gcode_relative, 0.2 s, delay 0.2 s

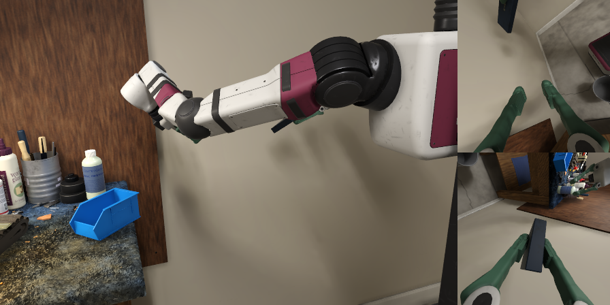R 549 44 210, 33 73 -59, 37 48 80, 18. L 544 366 190, 26 -72 -64, -91 4 -41, 30. Camera -473 586 421, 92 -29 -27, -31 -95 -4

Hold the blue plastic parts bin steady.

T1 G91 G1 X7.4 Y11.6 Z1.7 A2.2 B6.2 C-4.5 S12.9
T2 G91 G1 X-17.5 Y38.2 Z-2.0 A2.2 B4.5 C6.4 S30.2
